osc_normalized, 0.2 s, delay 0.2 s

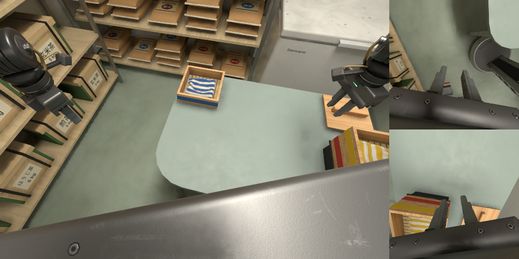R 358 -500 238, -1 0 -100, 100 -1 -1, 28. L 459 280 261, 0 -1 -100, -76 -64 0, 31. Camera 114 -13 687, 48 -9 -87, -18 -98 0

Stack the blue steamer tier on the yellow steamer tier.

[0.116, 0.147, -0.043, -0.004, 0.003, -0.054, 0.49, -0.001, 0.001, 0.000, 0.000, 0.000, 0.000, 0.44]
